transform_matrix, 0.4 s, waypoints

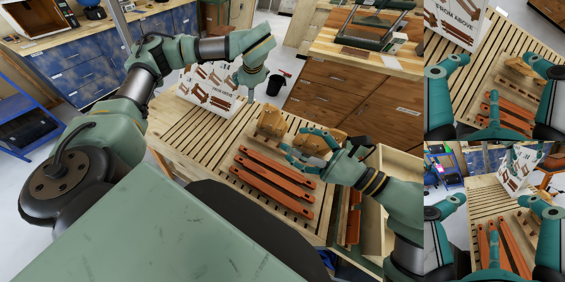R 414 -20 269, 26 93 -26, 78 -36 -52, 92, tips 0 -60 146, 45 26 146, -45 26 146. L 596 211 271, 52 13 -84, 77 -49 40, 95, tips 0 60 147, 46 -27 147, -46 -27 147. Base. Camera 87 42 616, 48 34 -81, 57 -82 0
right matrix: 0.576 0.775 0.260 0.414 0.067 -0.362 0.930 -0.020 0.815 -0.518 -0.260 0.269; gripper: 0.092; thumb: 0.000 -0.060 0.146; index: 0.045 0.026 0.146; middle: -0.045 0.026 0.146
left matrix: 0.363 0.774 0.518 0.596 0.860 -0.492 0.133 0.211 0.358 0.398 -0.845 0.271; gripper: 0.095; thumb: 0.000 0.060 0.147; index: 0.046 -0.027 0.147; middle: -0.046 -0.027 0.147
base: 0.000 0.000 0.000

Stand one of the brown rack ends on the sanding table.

right matrix: 0.823 0.513 0.245 0.410 0.046 -0.489 0.871 -0.007 0.567 -0.705 -0.426 0.234; gripper: 0.071; thumb: 0.000 -0.045 0.146; index: 0.036 0.021 0.147; middle: -0.036 0.021 0.147
left matrix: 0.166 0.930 0.327 0.633 0.947 -0.243 0.210 0.117 0.275 0.275 -0.921 0.224; gripper: 0.063; thumb: 0.000 0.047 0.147; index: 0.029 -0.017 0.147; middle: -0.030 -0.017 0.147
